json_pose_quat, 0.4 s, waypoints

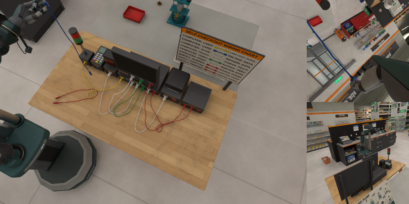R 168 643 1508, 68 71 16, -72 69 -1, 3, tips 15 34 124, 16 59 126, 7 45 62. Base. Camera 831 264 2088, -15 31 -94, 90 43 0
{"arm": {"position": [0.168, 0.643, 1.508], "rotation": [0.700, -0.257, 0.597, 0.297], "gripper": 0.003, "thumb": [0.015, 0.034, 0.124], "index": [0.016, 0.059, 0.126], "middle": [0.007, 0.045, 0.062]}, "base": [0.000, 0.000, 0.000]}

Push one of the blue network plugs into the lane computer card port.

{"arm": {"position": [0.150, 0.662, 1.501], "rotation": [0.695, -0.265, 0.592, 0.310], "gripper": 0.000, "thumb": [0.016, 0.043, 0.121], "index": [0.018, 0.049, 0.123], "middle": [0.006, 0.045, 0.062]}}
